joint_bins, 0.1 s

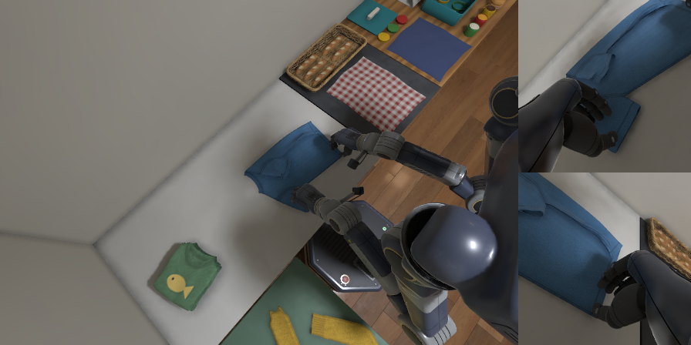R joints 31 -29 -54 114 -40 -61 28, 345 -64 39, 3 0 -100, 99 -13 3, 22, tips 15 28 125, 21 65 126, 4 66 125, -12 66 122, -28 68 109. L joints -14 -35 2 125 -3 -52 6, 308 159 37, 3 -1 -100, -99 13 -3, 24, tips 15 -27 124, 21 -66 125, 4 -67 125, -13 -67 122, -27 -69 110. Torso joints 652. Base. Camera 247 420 930, 27 -23 -94, -72 -69 -4

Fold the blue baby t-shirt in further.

127 127 131 126 128 132 129 59 128 128 128 128 128 128 128 128 128 128 128 128 128 128 128 128 127 128 125 128 132 128 64 128 128 128 128 128 128 128 128 128 128 128 128 128 128 128 128 128 128 128
